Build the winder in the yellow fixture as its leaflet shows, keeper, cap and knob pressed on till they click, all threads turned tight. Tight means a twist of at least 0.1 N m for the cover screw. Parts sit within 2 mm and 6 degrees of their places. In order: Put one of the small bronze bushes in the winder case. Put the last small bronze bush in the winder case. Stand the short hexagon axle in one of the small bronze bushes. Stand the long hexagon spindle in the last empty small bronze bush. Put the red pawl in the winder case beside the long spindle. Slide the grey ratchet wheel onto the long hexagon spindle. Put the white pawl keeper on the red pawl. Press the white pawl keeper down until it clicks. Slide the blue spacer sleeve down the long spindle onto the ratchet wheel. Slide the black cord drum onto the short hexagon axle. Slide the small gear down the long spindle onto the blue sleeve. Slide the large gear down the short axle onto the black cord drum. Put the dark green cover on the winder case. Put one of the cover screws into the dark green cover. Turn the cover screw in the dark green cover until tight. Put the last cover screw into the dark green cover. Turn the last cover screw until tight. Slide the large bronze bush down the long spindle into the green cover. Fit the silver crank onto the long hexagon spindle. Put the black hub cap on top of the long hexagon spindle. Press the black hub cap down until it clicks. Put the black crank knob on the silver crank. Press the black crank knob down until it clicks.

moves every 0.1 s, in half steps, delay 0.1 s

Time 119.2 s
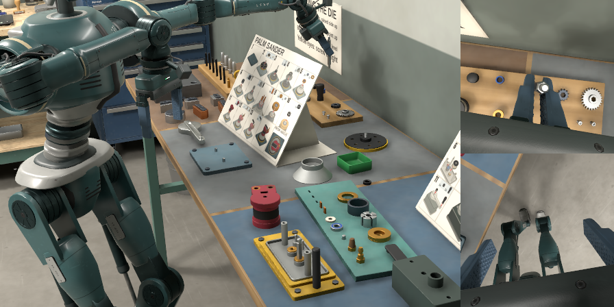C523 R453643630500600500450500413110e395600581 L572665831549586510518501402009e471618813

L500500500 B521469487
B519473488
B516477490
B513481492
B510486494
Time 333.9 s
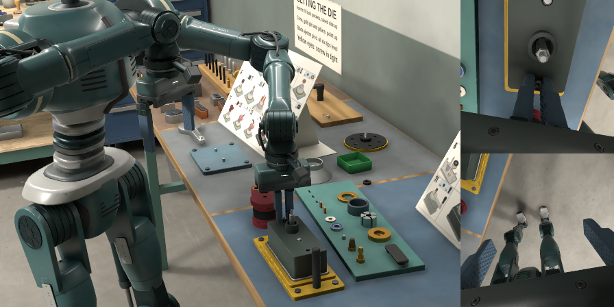C523 R463627577500600500444500417110e403584534 L516690604500600500400500494009e515615677

L499498498500610500500
L499498498500610500500
L499498498500610500500
L499498498500610500500
L497498499500610500500
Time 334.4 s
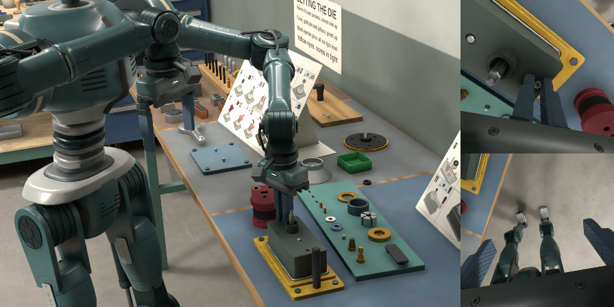C523 R464627577500600500444500417110e403584534 L516690604500600500444500583009e515614676

L497498499500610500500
L498498501501608502500
L498498501501610502500
L498498501500610500500
L498498501502610499500
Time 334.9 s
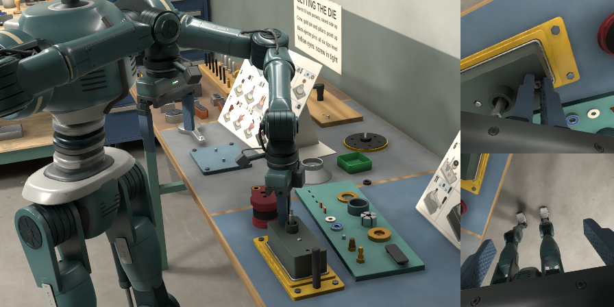C523 R464627577500600500444500417110e403584534 L516690603500600499551501586009e515613676

L498498501502610499500
L498498501500602500500
L498498501501564502500
hold
L499498503500504500500
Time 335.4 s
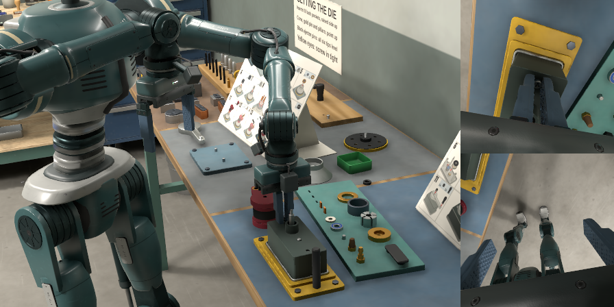C523 R464627577500600500444500417110e403584534 L516690603500600500594500533009e515613676

hold
hold
L498498501502498499510
hold
L498498501500500500500
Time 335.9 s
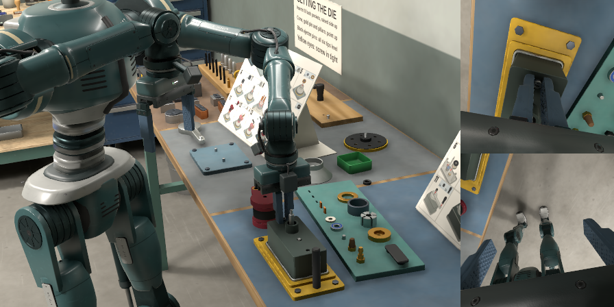C523 R464627577500600500444500417110e403584534 L516690603500600500595500533015e515613676

hold
L503500501500492500500
L503500501500452500500
L500500500500412500500e500496500
L500500500500392500500
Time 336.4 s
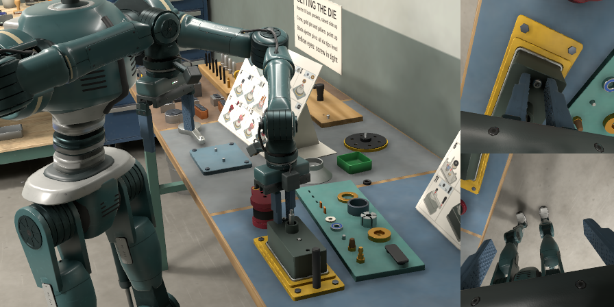C523 R463627577500600500444500417110e403584534 L516690604500600500584500555019e515613676

L500500500500390500500
L500502500500390500500
L500500500500388500500
L500500500498388501500
L500500500499390498500
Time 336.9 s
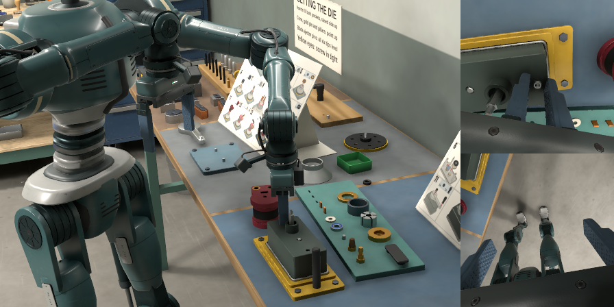C523 R463627577500600500444500417110e403584534 L516689603500600500496500600019e515613676

L500500500500388500500
L500500500500388500500
L501500502500388500500
L500500500499390498500
L500500500499390498500
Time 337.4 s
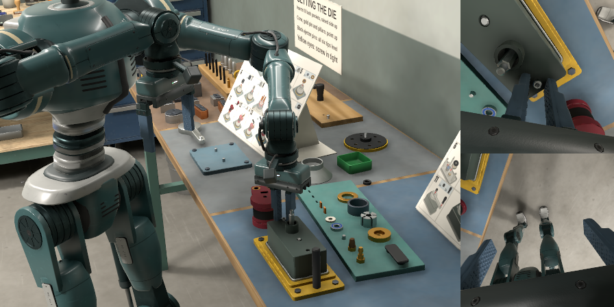C523 R463627577500600500444500417110e403584534 L516690604500600500407500537019e515615676

L500500500500390500500e500498500
L500500500498388501500
L499500498500388500500
L498500501500390500500
L500500500500390500500
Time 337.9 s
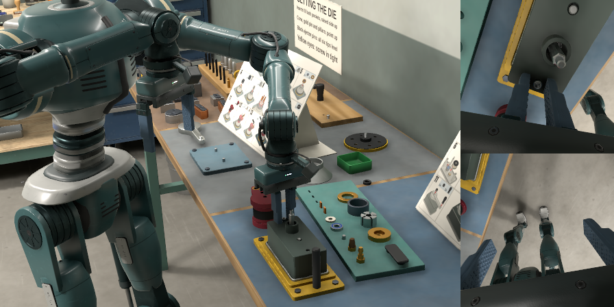C523 R463627577500600500444500417110e403584534 L516690604500600500421500438019e515616677

L500500500500388500500
L500500500500388500500
L500500500499390498500
L500500500500390500500
L500500500500388500500
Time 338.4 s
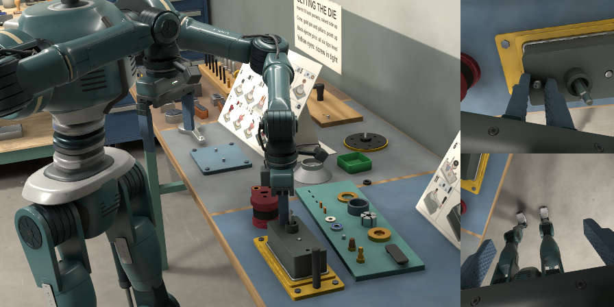C523 R463627577500600500444500417110e403584534 L516689604500600500504500400019e515617677

L500500500500388500500
L500500500500390500500
L500500500500396500500e500500500
L500500500500436500500
L500500500500476500500
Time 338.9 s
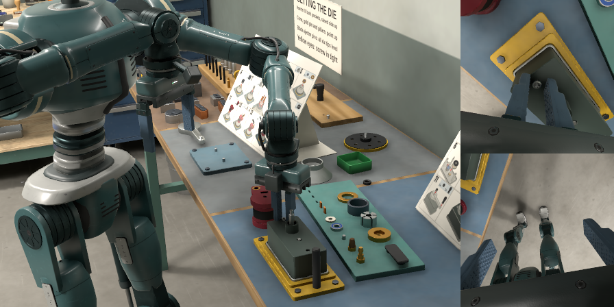C523 R463627577500600500444500417110e403584534 L516690604500600500585500448019e515619677

hold
L500500500500500500481
hold
hold
hold
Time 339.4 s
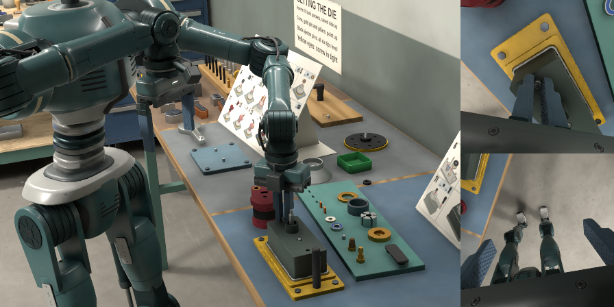C523 R463627577500600500444500417110e403584534 L516690604500600500588500452010e515619677

L500500500500508500500
L500500500500548500500
L500500500500588500500
L500500500500608500500
L500500500500612500500
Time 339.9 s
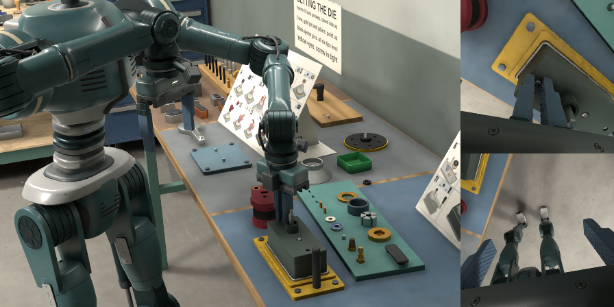C523 R463627577500600500444500417110e403584534 L516690604500600500549500413009e515618677

L500500500500610500500
L500500500500610500500
L500500500500612500500
L500500500500612500500
L500500500500612500500
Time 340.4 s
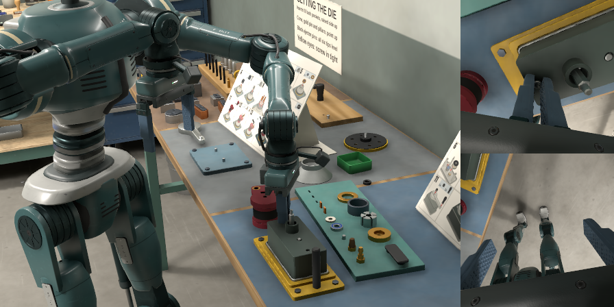C523 R463627577500600500444500417110e403584534 L516690604500600500458500409009e515617677

L500500500500612500500
L500500500502610499500
L500500500502610499500
L500500500500612500500
L500500500500612500500
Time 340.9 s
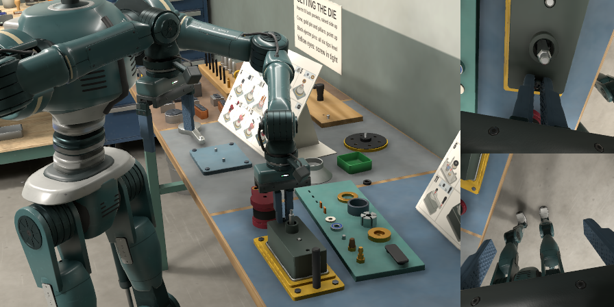C523 R463627577500600500444500417110e403584534 L516690604500600500400500490009e515615676

L500500500500612500500
L500500500500610500500
L500498500500612500500
L500498500500612500500
L500498500500610500500
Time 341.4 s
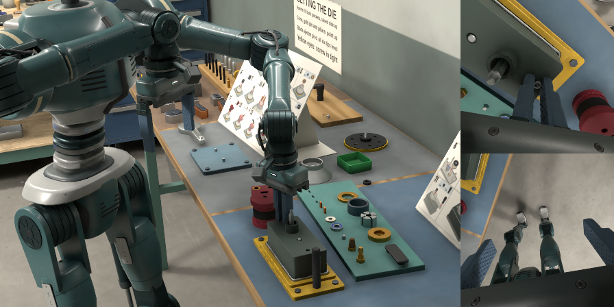C523 R463627577500600500444500417110e403584534 L516690604500600500442500582009e515614676

L500498500502610499500
L500498500502612499500
L500498500500612500500e501490497
L500498500501612502500
L500498500502610499500
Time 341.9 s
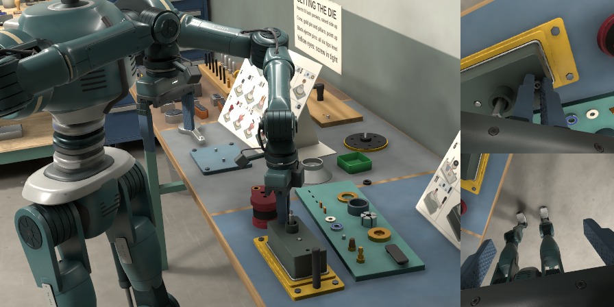C523 R463627577500600500444500417110e403584534 L516690604500600500541500591009e515613676

L500498500500612500500
L500498500500604500500
L500498500500564500500
L500498500500524500500
hold
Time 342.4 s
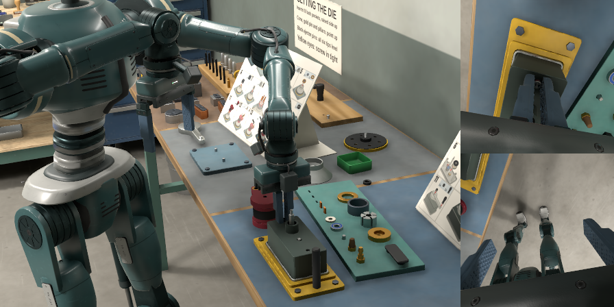C523 R463627577500600500444500417110e403584534 L516690604500600500594500533009e515612676

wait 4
L499496498
hold
hold
L499496498500500500510
hold
L500498500
hold
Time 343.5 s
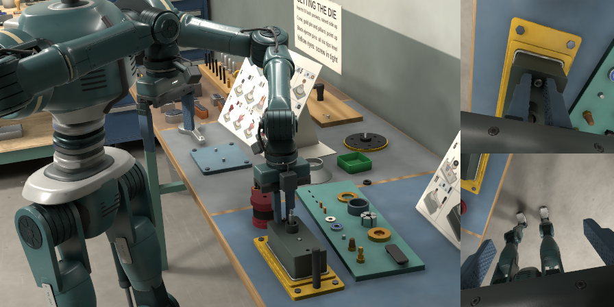C523 R463627577500600500444500417110e403584534 L516689603500600500595500532019e515612676

L501502502500474500500
L501502502500430500500
L500500500500400500500
L500500500500390500500
L500500500500390500500
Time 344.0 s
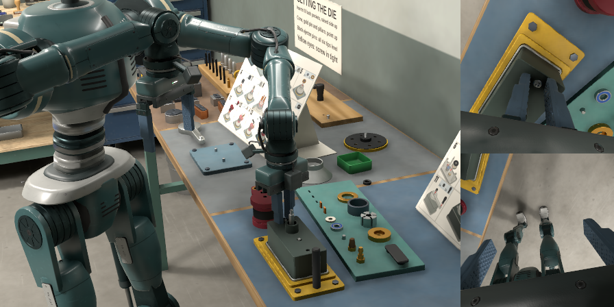C523 R463627577500600500444500417110e403584534 L516689603500600500571500570019e515613676

L500500500500390500500
L500500500500388500500
L498502501500388500500e500498500
L500500500500388500500
L500498500500390500500
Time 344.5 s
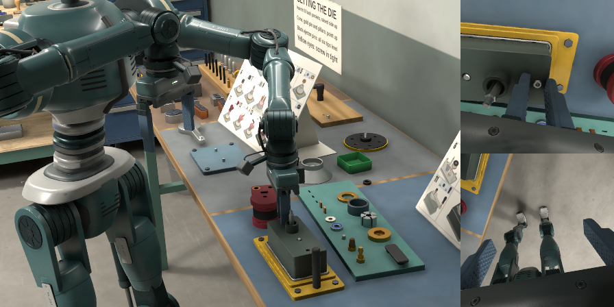C523 R463627577500600500444500417110e403584534 L516690604500600500475500597019e515613676

L500500500500390500500
L500502500499388498500
L500500500499388498500
L500500500500390500500
L500500500500390500500
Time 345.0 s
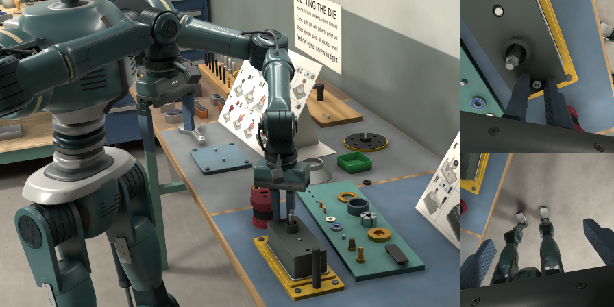C523 R463627577500600500444500417110e403584534 L516689603500600500404500527019e515614676

L500500500500390500500
L500500500499388498500
L500500500499388498500
L500500500500390500500e500502500
L500500500500390500500
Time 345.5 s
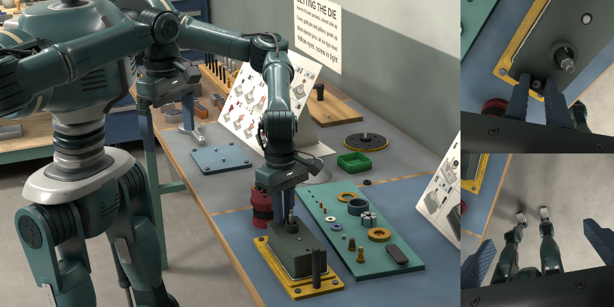C523 R463627577500600500444500417110e403584534 L516689603500600500436500423019e515616677

L500500500500390500500
L500500500500388500500
L500500500500388500500
L500500500500388500500
L500500500499390498500
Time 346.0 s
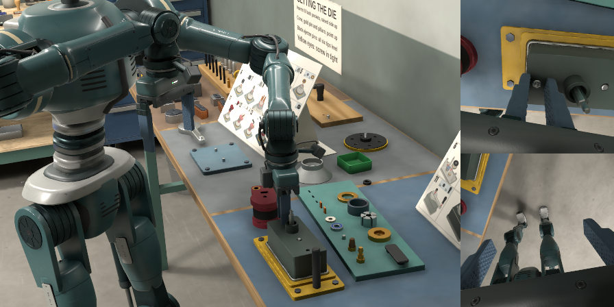C523 R463627577500600500444500417110e403584534 L516689603500600500535500406019e515618677

L500500500499390498500
L498500501500414500500e500500500
L500500500500458500500
hold
L500500500
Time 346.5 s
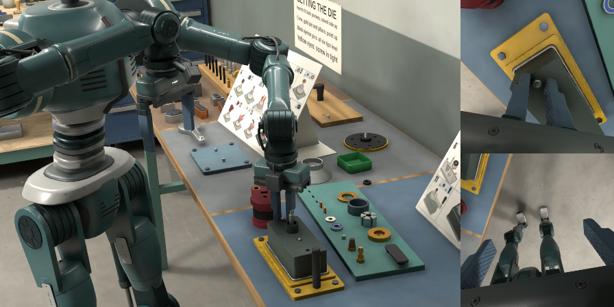C523 R463627577500600500444500417110e403584534 L516689603500600500587500451019e515618677

L500500500500502500481
hold
hold
hold
hold
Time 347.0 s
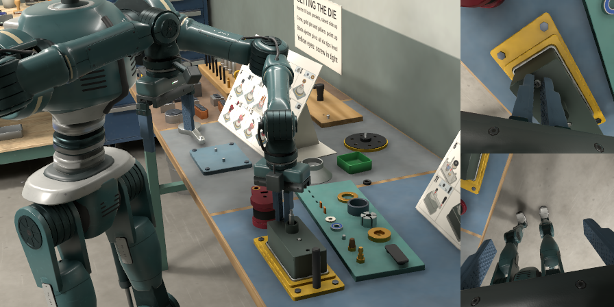C523 R463627577500600500444500417110e403584534 L516689603500600500587500451009e515618677

hold
L500500500500524500500
L500500500500568500500
L500500500501600502500
L500500500501610502500
L500500500500612500500
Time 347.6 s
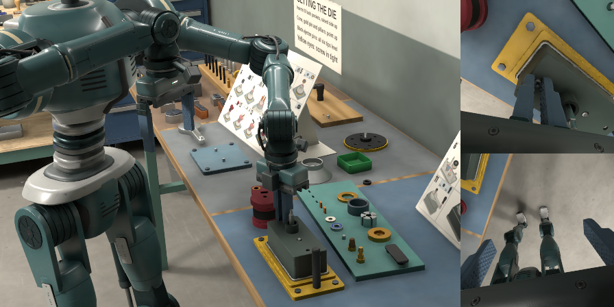C523 R463627577500600500444500417110e403584534 L516689603500600500549500413009e515618677

L500500500500610500500
L500500500500612500500
L500500500500612500500
L500500500500610500500
L500500500500610500500
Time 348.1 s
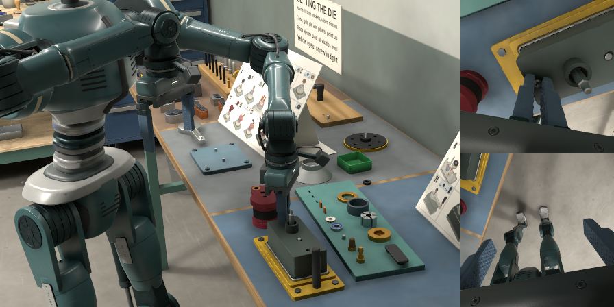C523 R463627577500600500444500417110e403584534 L516689604500600500458500409009e515616677

L500500500500612500500
L500500500500612500500
L500500500500612500500
L499500498500610500500
L499498498500610500500
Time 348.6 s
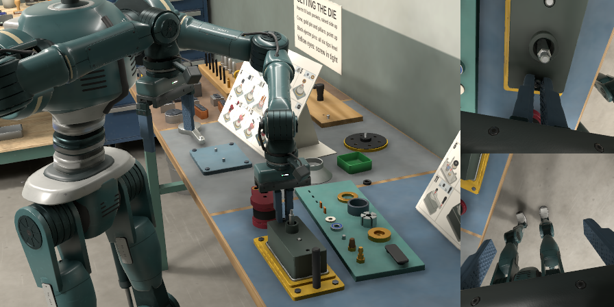C523 R463627577500600500444500417110e403584534 L516689604500600500400500491009e515615677

L499498498500612500500
L499498498500612500500
L500498500500612500500
L500498500500610500500
L499498498500612500500
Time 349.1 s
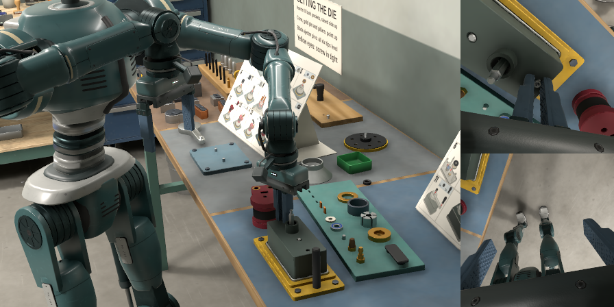C523 R463627577500600500444500417110e403584534 L516690604500600500442500581009e515614676

L499498498500610500500e501488497
L499498498500610500500
L500498500500610500500
L500498500500612500500
L500498500502612499500
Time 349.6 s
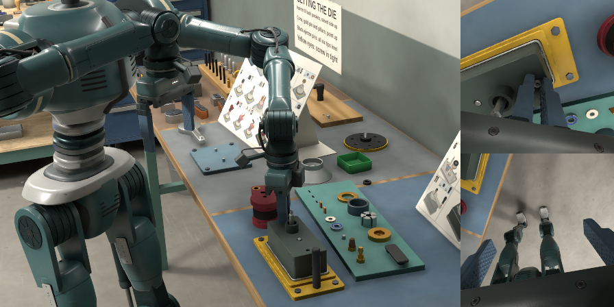C523 R463627577500600500444500417110e403584534 L516690604500600500541500591009e515612676

L500498500502612499500
L500498500500586500500
L500498500500542500500
hold
hold
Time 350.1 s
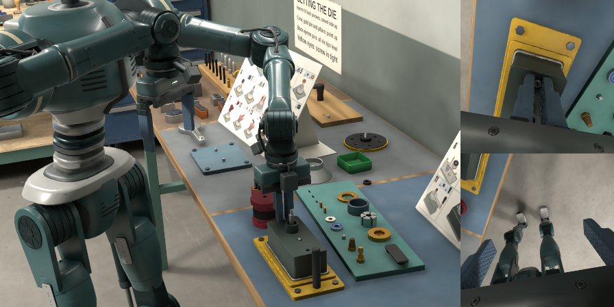C523 R463627577500600500444500417110e403584534 L516690604500600500595500533009e515612676

L500498500500500500510
hold
hold
hold
L500502500500492500500
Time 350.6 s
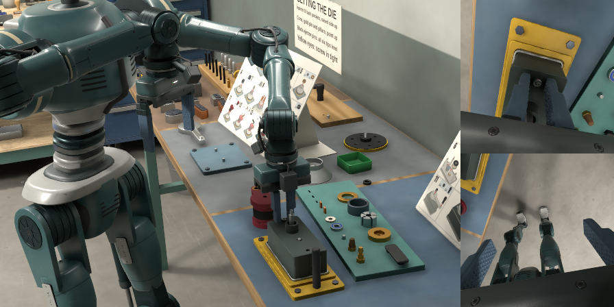C523 R463627577500600500444500417110e403584534 L516689603500600500595500532019e515612676

L500500500500452500500
L498500501500412500500
L498500501500394500500
L500500500500388500500
L502500499500390500500
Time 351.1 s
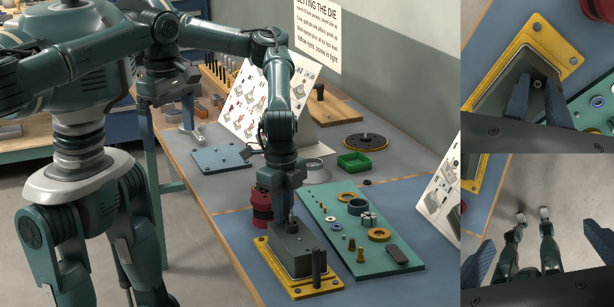C523 R463627577500600500444500417110e403584534 L516689604500600500555500583019e515613676

L500500500500390500500
L500502500500388500500
L500502500500388500500e500496500
L500500500499390498500
L500498500499388498500
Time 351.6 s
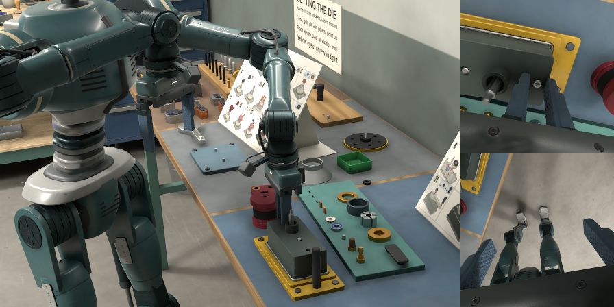C523 R463627577500600500444500417110e403584534 L516690604500600500465500594019e515613676

L500500500498390501500
L500500500498388501500
L500500500500388500500
L500500500500388500500
L500500500500390500500
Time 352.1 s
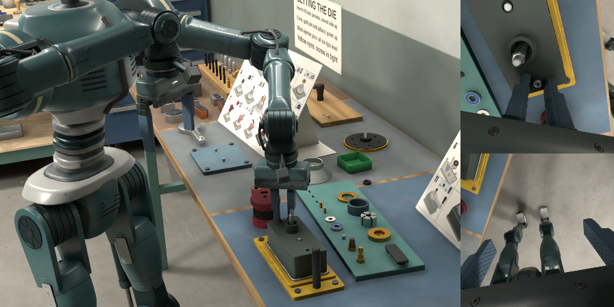C523 R463627577500600500444500417110e403584534 L516689604500600500401500516019e515614676

L500500500500390500500
L500500500500390500500
L500500500500388500500
L500500500500388500500
L500500500500388500500
